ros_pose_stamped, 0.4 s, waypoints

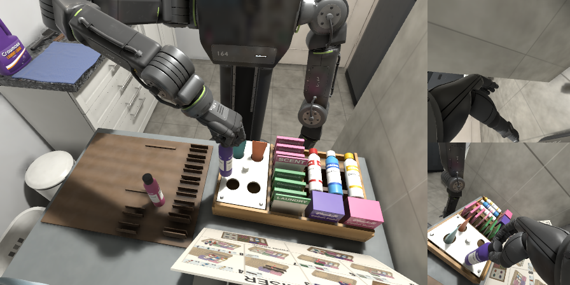R 453 -3 1019, 0 0 -100, 1 100 0, 17, tips 12 23 104, 20 52 105, 6 52 105, -9 36 47, -18 35 43. L 83 319 391, -47 -15 -87, 25 -97 3, 81, tips 13 10 103, 18 -89 104, 3 -90 105, -11 -90 102, -24 -88 86. Base. Camera 784 45 1428, -61 -14 -78, -18 98 -4
right_pose: {position: {x: 0.4529, y: -0.0034, z: 1.0190}, orientation: {x: -0.005, y: -1.000, z: 0.001, w: 0.001}}
right_gripper: {position: 0.0168}
right_thumb: {thumb_x: 0.0122, thumb_y: 0.0228, thumb_z: 0.1042}
right_index: {index_x: 0.0197, index_y: 0.0522, index_z: 0.1052}
right_middle: {middle_x: 0.0059, middle_y: 0.0523, middle_z: 0.1051}
right_ring: {ring_x: -0.0087, ring_y: 0.0357, ring_z: 0.0468}
right_little: {little_x: -0.0184, little_y: 0.0354, little_z: 0.0430}
left_pose: {position: {x: 0.0834, y: 0.3191, z: 0.3911}, orientation: {x: 0.960, y: 0.116, z: -0.250, w: 0.047}}
left_gripper: {position: 0.0806}
left_thumb: {thumb_x: 0.0126, thumb_y: 0.0104, thumb_z: 0.1033}
left_index: {index_x: 0.0177, index_y: -0.0890, index_z: 0.1043}
left_middle: {middle_x: 0.0033, middle_y: -0.0895, middle_z: 0.1052}
left_ring: {ring_x: -0.0105, ring_y: -0.0901, ring_z: 0.1021}
left_little: {little_x: -0.0237, little_y: -0.0879, little_z: 0.0857}
base: {forward: 0.0000, left: 0.0000, turn_left: 0.000}

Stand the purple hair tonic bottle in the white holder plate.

right_pose: {position: {x: 0.4642, y: 0.0197, z: 0.9957}, orientation: {x: -0.009, y: -1.000, z: -0.003, w: 0.001}}
right_gripper: {position: 0.0016}
right_thumb: {thumb_x: 0.0137, thumb_y: 0.0407, thumb_z: 0.0982}
right_index: {index_x: 0.0182, index_y: 0.0434, index_z: 0.1023}
right_middle: {middle_x: 0.0052, middle_y: 0.0432, middle_z: 0.1010}
right_ring: {ring_x: -0.0089, ring_y: 0.0359, ring_z: 0.0465}
right_little: {little_x: -0.0181, little_y: 0.0355, little_z: 0.0431}
left_pose: {position: {x: 0.0833, y: 0.3190, z: 0.3911}, orientation: {x: 0.960, y: 0.116, z: -0.249, w: 0.046}}
left_thumb: {thumb_x: 0.0126, thumb_y: 0.0103, thumb_z: 0.1033}
base: {forward: 0.0002, left: 0.0002, turn_left: 0.000}
